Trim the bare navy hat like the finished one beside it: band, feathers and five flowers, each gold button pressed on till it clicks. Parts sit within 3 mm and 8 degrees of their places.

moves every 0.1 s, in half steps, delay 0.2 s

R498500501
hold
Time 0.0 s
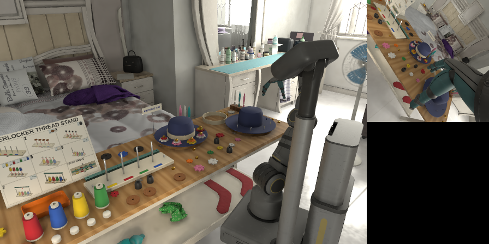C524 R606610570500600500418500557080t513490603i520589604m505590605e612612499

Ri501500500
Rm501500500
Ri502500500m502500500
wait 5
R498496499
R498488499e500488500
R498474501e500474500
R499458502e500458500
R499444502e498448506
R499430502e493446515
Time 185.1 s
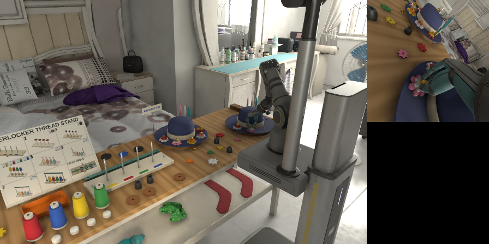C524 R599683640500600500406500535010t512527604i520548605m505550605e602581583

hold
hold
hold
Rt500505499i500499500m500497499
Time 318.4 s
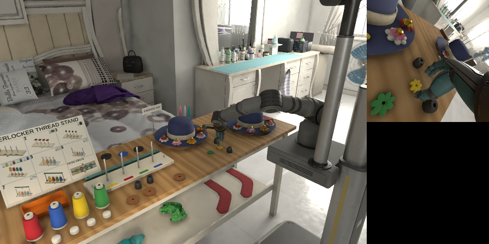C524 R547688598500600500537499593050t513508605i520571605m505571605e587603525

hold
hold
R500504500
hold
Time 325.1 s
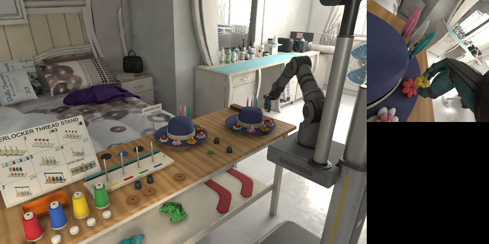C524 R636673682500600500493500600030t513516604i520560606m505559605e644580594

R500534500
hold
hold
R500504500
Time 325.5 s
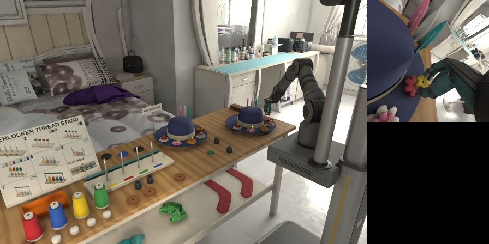C524 R637679683500600500489501599030t513516604i520560606m505559605e646583597

hold
hold
hold
hold
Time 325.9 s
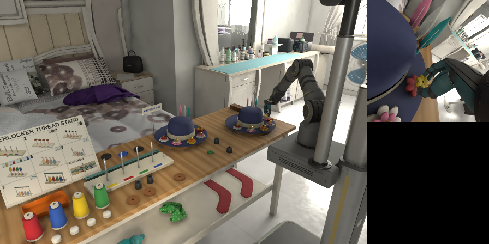C524 R637680683500600500488500599030t513516604i520560606m505559605e646583597

hold
R500502500
R501506498
R501510498
R500514500
R500514500
R500516500
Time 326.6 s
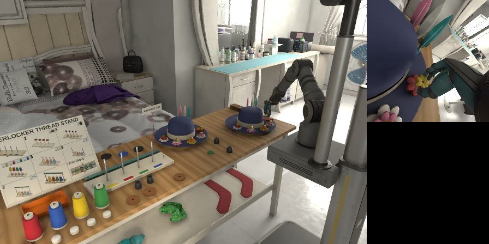C524 R637682682500600500488500599030t513516604i520560606m505559605e647584597

R500516500
R500516500
R500514500
hold
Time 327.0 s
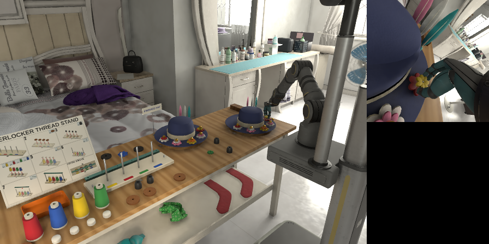C524 R637684682500600499488501599030t513516604i520560606m505559605e647585598

hold
R500502500
Rt500513497i500491497
hold
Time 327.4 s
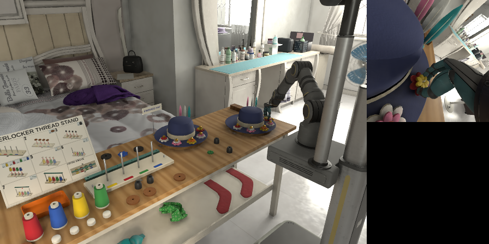C524 R637685682500600500488500599030t513516604i520560606m505559605e647586599

hold
hold
Rt501507499i499496499m500498500
R500498500t501500500i499500500m499500500
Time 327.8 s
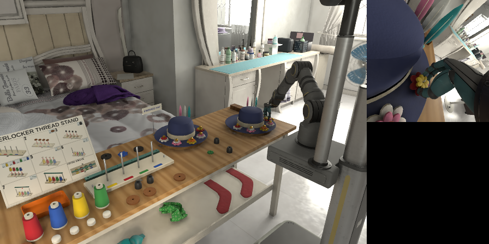C524 R637685682500600500488500599030t512516604i521559605m506559605e647586599

Rt500499500i500501500m500501500
Rt500499500i500502500m500502500
Rt500498500i500502500m501502500
Rt500497500i500503500m500503500
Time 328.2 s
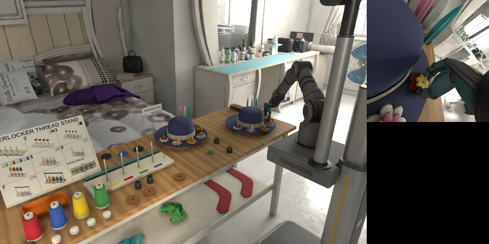C524 R637685682500600500488500599033t512514604i521561605m505560605e647586599

Rt500496500i500505500m500505500
Rt501498500i499504500m500505500
Rt501500500
hold
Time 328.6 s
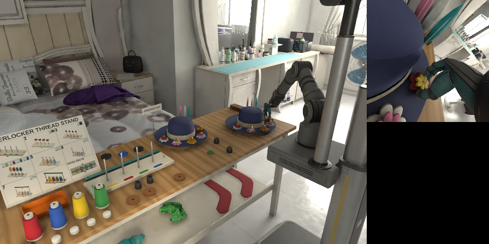C524 R637685682500600500488500599041t512511604i521565605m506565605e647586599

hold
R500498500
R500496500
hold
R500492500
R500490500
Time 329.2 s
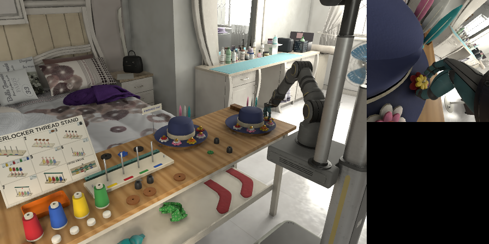C524 R637685682500600500488500599041t513512604i520566605m506566605e647586599

R500482500
R500472500
R499462502
R500458500
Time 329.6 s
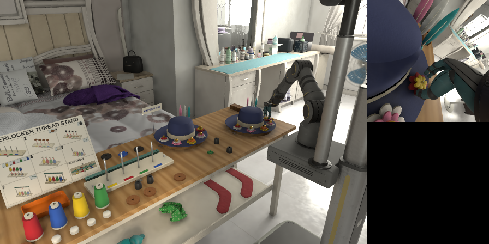C524 R637683682500600500488500599041t513512604i520566605m506566605e647585598

R500464500
R500476500
hold
hold
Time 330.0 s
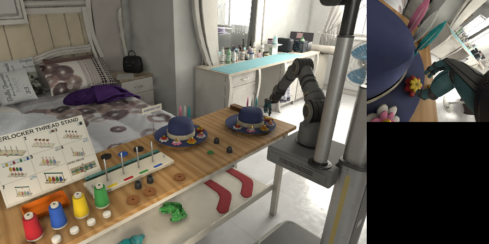C524 R637677682500600500488500599041t513512604i520566605m506566605e646582596

hold
hold
R513492512500504500500t500506500i500495500m500495500
R527486527500512500500
R550490550500522500500m500495500
